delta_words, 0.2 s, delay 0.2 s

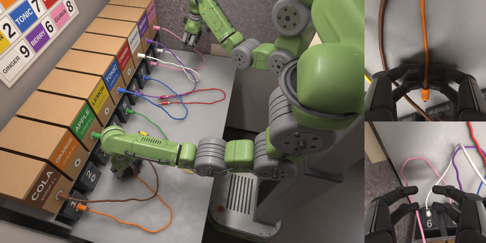R 14 719 954, -13 99 7, -45 0 -89, 24, tips 18 -20 131, 18 20 131, -18 20 131, -18 -20 131. L -250 862 364, -5 100 5, -73 0 -69, 13, tips 19 14 131, 18 -15 130, -18 -14 130, -18 15 130. Base. Camera 1721, -3 83 56, 100 4 0

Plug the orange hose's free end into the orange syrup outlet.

R right 0 open 1i500500500m500500500r500500500 L right 0 tipaway 0 close 11t500495500i500508500m500505500r500496500 B500500500
